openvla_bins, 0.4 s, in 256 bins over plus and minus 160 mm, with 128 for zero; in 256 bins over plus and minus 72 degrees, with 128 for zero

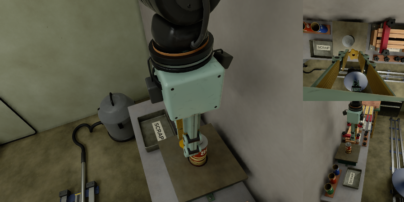R 87 95 426, 18 69 70, 20 68 -71, 38. Base. Camera 659, -17 -69 -70

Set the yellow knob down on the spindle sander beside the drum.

127 180 164 129 130 130 46 128 128 128
